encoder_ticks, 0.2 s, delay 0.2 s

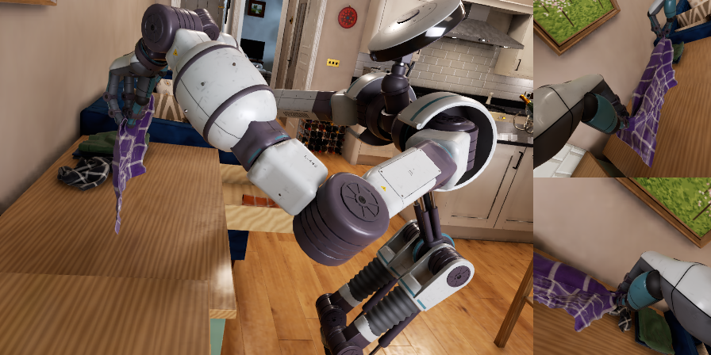R joints 99 46 -43 106 47 -93 44, 819 -259 1210, 18 -1 -98, 98 -8 18, 0, tips 19 49 154, 30 60 154, 10 62 155. L joints 104 42 -50 95 80 -75 2, 817 137 1207, 12 -13 -99, -70 70 -17, 0, tips 22 -46 154, 30 -65 156, 5 -58 152. Torso joints 441. Base. Camera 687 1030 1436, -21 -91 -35, -97 16 15
3169,2571,1556,3250,2581,984,2551,0,19,49,154,30,60,154,10,62,155,3227,2528,1484,3134,2960,1195,2074,0,22,-46,154,30,-65,156,5,-58,152,441,0,0,2048

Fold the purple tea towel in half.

3168,2573,1558,3253,2582,984,2551,0,26,88,135,28,36,142,7,48,148,3227,2529,1484,3137,2959,1195,2075,0,27,-87,135,28,-35,142,7,-50,147,442,19,8,2048
